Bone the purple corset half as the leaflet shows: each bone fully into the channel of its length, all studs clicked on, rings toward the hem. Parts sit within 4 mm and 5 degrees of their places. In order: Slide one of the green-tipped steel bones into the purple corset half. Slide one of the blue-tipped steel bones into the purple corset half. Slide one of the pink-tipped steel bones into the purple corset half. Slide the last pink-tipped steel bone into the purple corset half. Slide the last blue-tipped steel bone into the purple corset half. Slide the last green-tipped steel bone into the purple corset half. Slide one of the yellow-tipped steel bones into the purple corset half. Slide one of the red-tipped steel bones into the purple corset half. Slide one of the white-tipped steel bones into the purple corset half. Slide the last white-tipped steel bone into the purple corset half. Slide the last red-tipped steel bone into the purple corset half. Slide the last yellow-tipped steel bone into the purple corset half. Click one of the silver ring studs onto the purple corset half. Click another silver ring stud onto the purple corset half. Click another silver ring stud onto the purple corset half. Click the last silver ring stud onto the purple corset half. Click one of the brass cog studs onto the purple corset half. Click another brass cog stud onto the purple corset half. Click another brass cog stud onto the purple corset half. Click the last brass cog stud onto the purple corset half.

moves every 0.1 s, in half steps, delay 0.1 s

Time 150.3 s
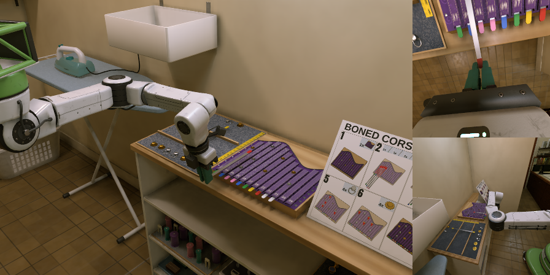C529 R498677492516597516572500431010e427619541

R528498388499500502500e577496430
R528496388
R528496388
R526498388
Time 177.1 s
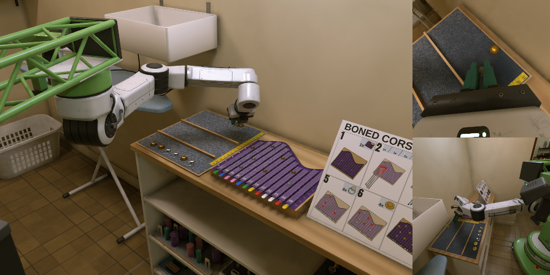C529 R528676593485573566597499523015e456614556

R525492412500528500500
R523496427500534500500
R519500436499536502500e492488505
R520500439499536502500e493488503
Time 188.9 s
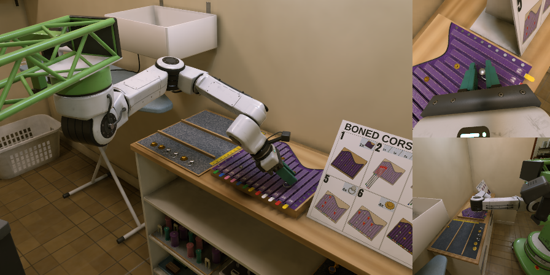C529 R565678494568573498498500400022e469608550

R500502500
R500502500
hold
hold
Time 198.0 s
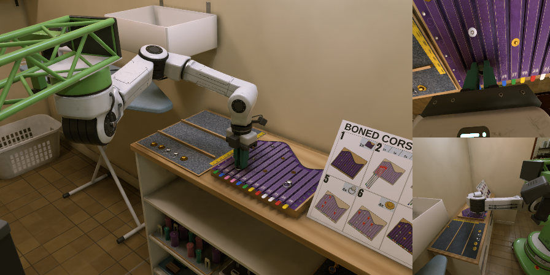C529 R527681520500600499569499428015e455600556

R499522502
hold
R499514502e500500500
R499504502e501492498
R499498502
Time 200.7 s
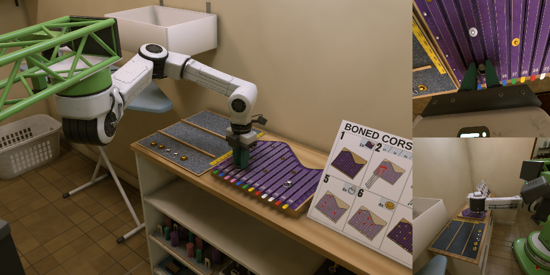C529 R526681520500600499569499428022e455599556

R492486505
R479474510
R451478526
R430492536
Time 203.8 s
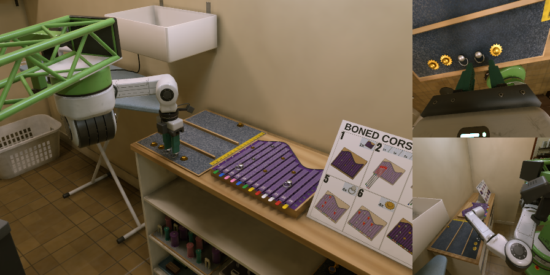C529 R466683552500600500571500429034e383625551

R517518525
R517526522
R509528513
R502522504500500500500
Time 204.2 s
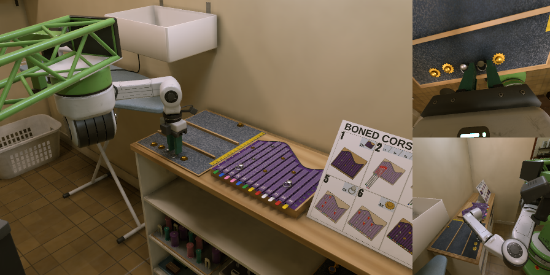C529 R468687556500600500571500429026e386627552

R502514501
hold
hold
R500498500500500500474
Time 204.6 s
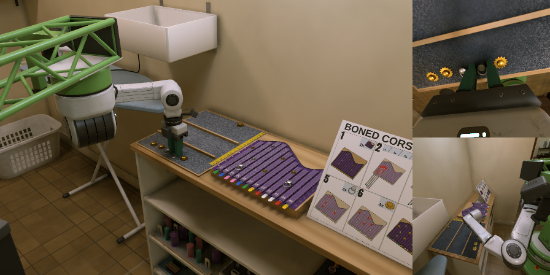C529 R469689556500600500571500429026e386629552

hold
hold
hold
hold
hold
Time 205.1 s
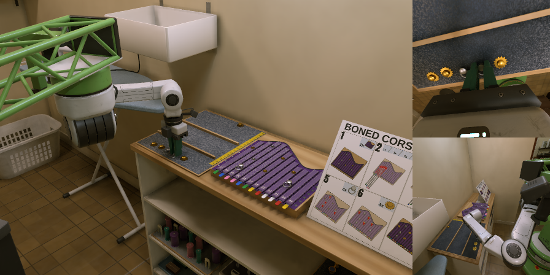C529 R469689556500600500571500429015e386629552

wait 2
R498478499
R504454498
R523440491
R548442481
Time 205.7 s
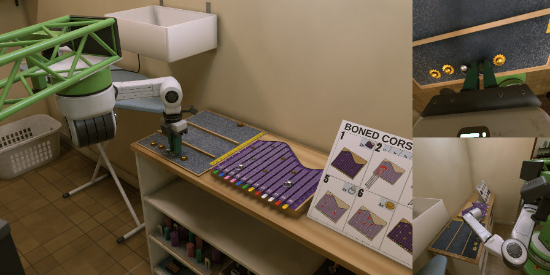C529 R469685556500600500571500429015e386627552

R576462470e577478532
R597484462e605488533
R607496459e615498528
R608498457e613502520
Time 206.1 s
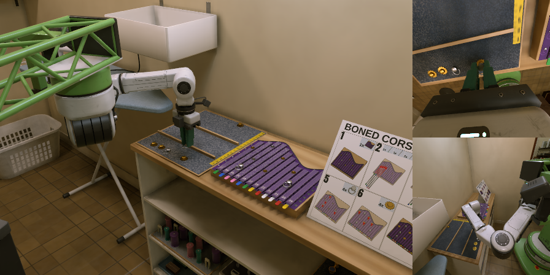C529 R483677550500600500571500429015e401622558

R606498456e611502511
R606498456e616496505
R606498456
R607498459501502498500
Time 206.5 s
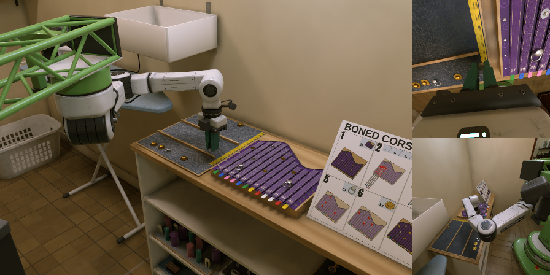C529 R508676540499600500571500429015e432622561

R605496458
R599498459e602496477
R580498468e583492477
R556498479e553494484
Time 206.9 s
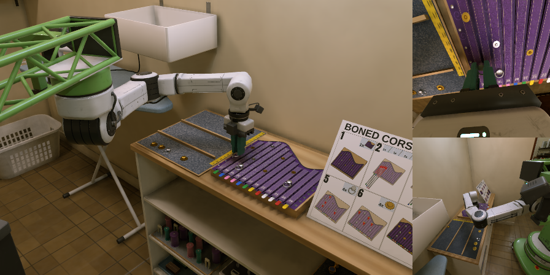C529 R528676532499600500570500429015e449622558

R528500489
R509500496
hold
hold
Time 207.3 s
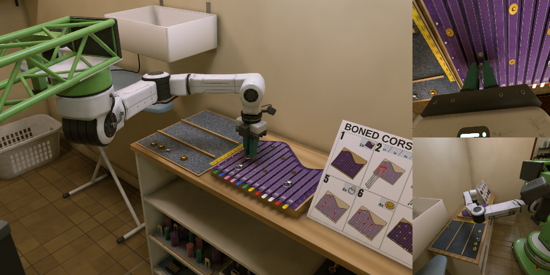C529 R535676530500600500570500429015e457621555

hold
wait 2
R511506509
R520514517
R518518516
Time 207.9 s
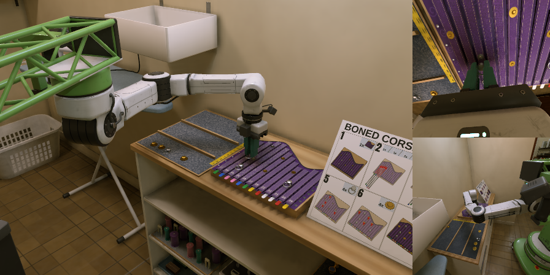C529 R537677531500600500570500429015e457621555

R508516510500500500500
R502516504
R502514501
R500508500
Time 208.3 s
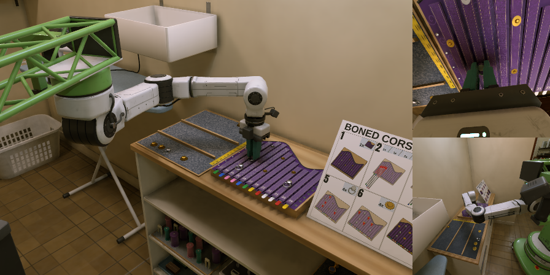C529 R539681533500600500570500429015e459624554

R500504500
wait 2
R500510500
R500516500
R500520500
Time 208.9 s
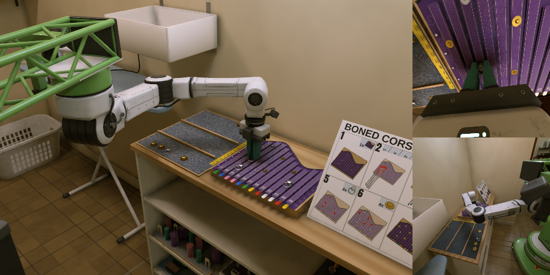C529 R539681533500600500570500429014e459624554

R500524500
hold
R499522502
R499514502
R499504502
R499498502
R500494500
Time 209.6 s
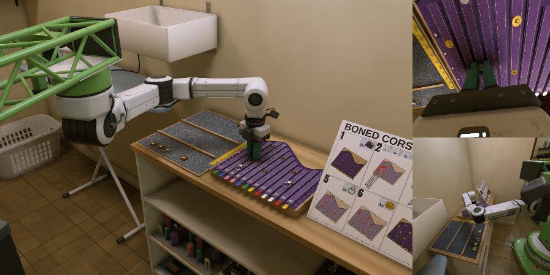C529 R539681533500600500570500429014e459624554

R500492500
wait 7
R499494502
hold
hold
R499496502500500500510
R500496500500500500508
hold
hold
hold
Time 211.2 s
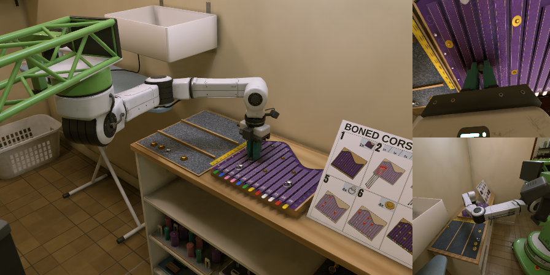C529 R539681533500600500570500429016e459624554

hold
R498500499
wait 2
R489486502e490488505
R473474509e476482511
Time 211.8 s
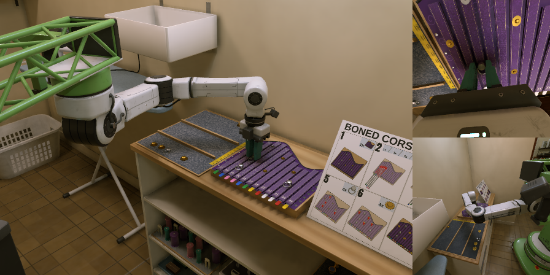C529 R538680533500600500570500429022e458623554

R442478520e444486521
R414494528500500500512e415498526
R396498533
R393500534
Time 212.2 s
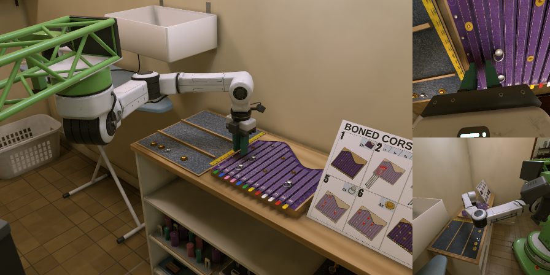C529 R522677538500600500570500429022e442622559

R392500536
R392500536e385502505
R392500536e387494499
R393500534
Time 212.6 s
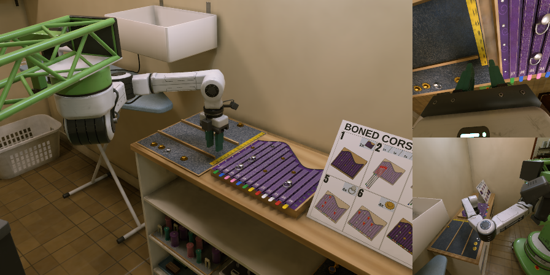C529 R502677545501600500570500429034e424623561

R393498534499498502500
R393498534
R392500536
R393500534e391496462
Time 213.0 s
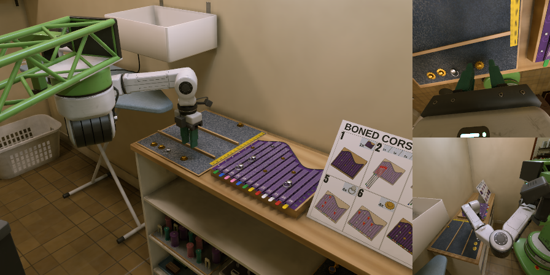C529 R477677553500600500571500429034e394623556

R400504531e403490460
R412510527
R443524519
R473532509
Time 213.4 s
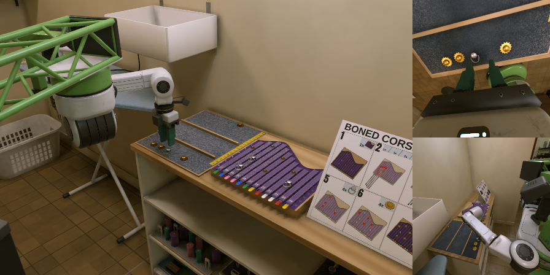C529 R460679559500600500571500429034e379622549

R493524503
R497508501
hold
hold
hold
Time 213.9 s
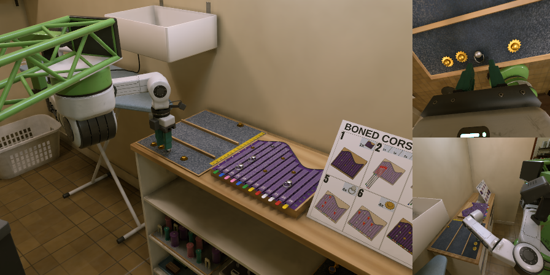C529 R458683559500600500571500429034e376625547

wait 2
R510508514500500500492
R519516526
R517526522
R509528513
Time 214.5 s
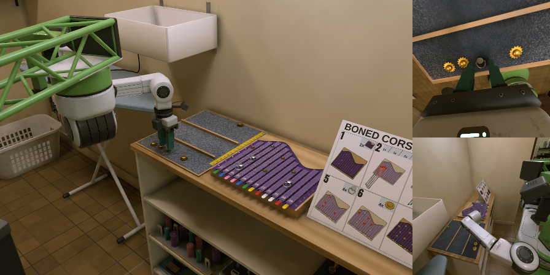C529 R461686563500600499571500429034e379627549

R502522504
R501514503
R500506500
hold
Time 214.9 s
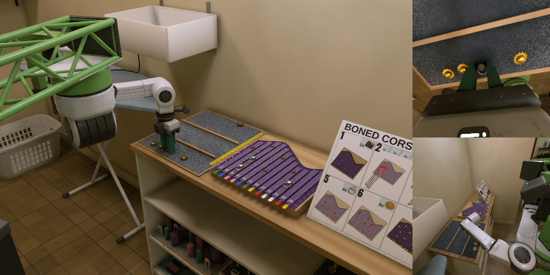C529 R461689564500600500571500429026e380629548

hold
R500500500500500500474
hold
hold
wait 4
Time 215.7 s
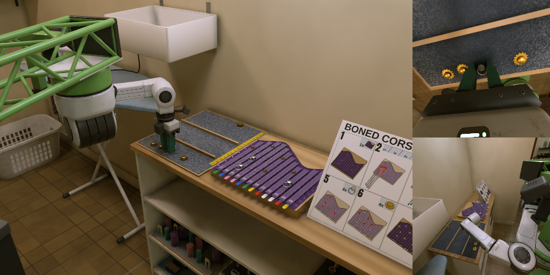C529 R461689564500600500571500429025e380629548

hold
hold
hold
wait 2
R500476500
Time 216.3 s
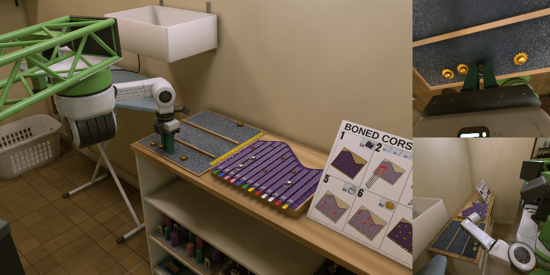C529 R461689564500600500571500429015e380629548

R503454499
R524440496
R550442492
R581460488e575474538
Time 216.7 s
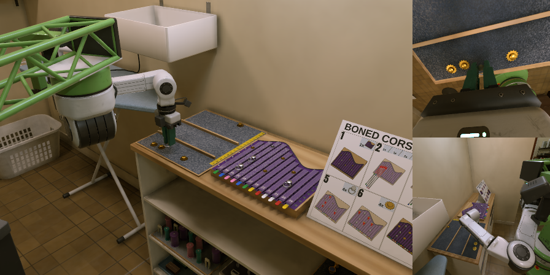C529 R464680563500600500571500429015e381625550

R601484486e598484540
R612498483e610496536
R614500485e609498529
R612498484
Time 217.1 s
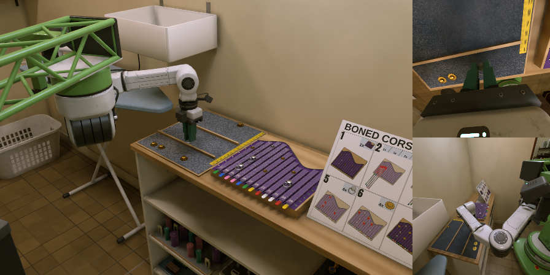C529 R485677560499600499571500429015e400622558

R612498484
R612498484501502498500
R612498484
R612498484e611494492
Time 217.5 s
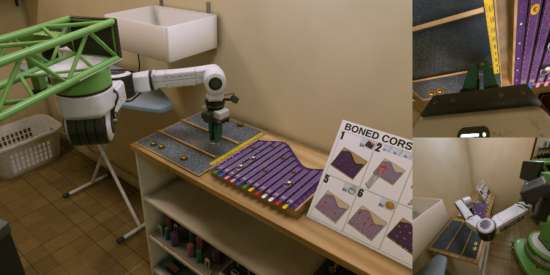C529 R512676556500600499570500429015e430622561

R612498484e613486486
R614498485
R612498484
R611498485
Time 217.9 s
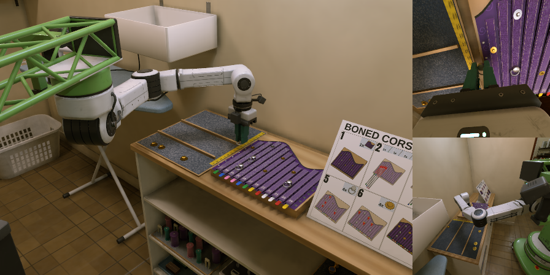C529 R536676553499600499570500429015e454620557

R604498485
R583498489
R559498493e554488470
R532500499
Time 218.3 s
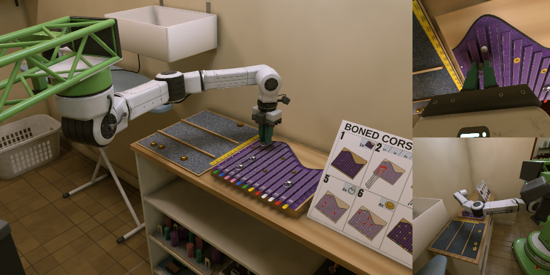C529 R552676550500600499570500429015e469619550

hold
hold
R498498499
hold
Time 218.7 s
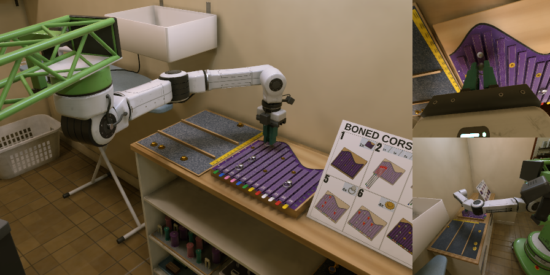C529 R555676550500600500570500429015e472618548

hold
hold
R511506509
R520514517
R518518516
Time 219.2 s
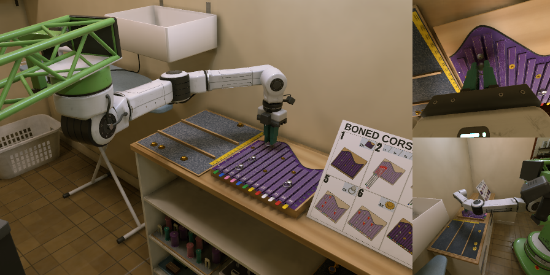C529 R557677551500600499570500429015e473618547

R510516511
R504516505
R502514501
R500508500
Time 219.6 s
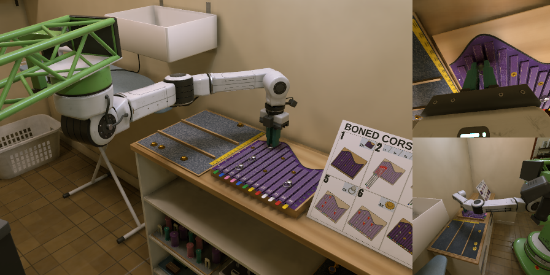C529 R559681553500600500570500429015e476620545

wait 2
R498510499
R498516499
R498520499
R498524499
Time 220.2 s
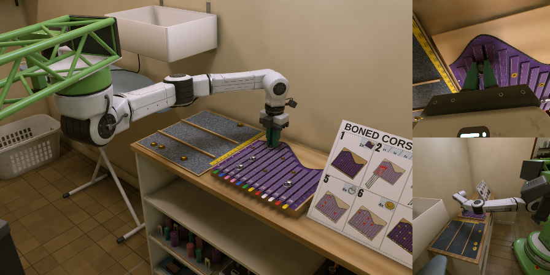C529 R559681553500600500570500429015e476621545

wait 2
R498514499
R498504499
R498498499
R500494500
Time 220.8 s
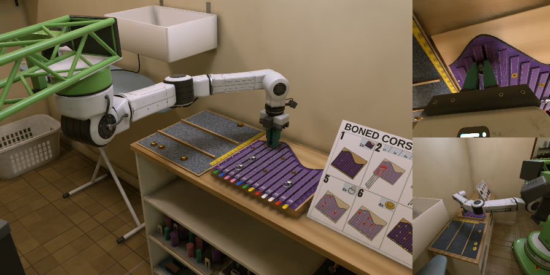C529 R559681553500600500570500429015e476621545

R500492500
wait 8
R500494500
hold
hold
R500494500500500500510
R500494500500500500507
hold
hold
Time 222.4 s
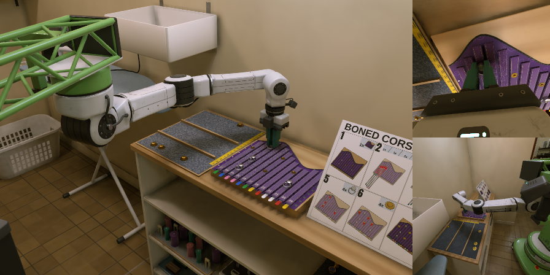C529 R559681553500600499570500429015e476621545

hold
R498500499
hold
hold
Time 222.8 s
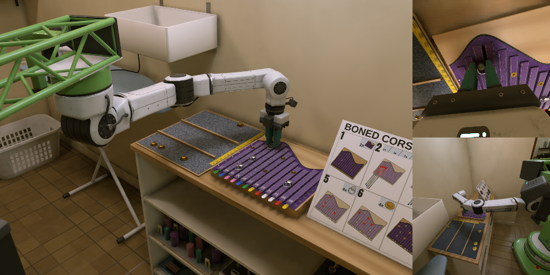C529 R559681553500600499570500429022e476620545

hold
R496486507501500498500
R491472518506498494500
R483476541513492487500
R476490560522488481512e433488538
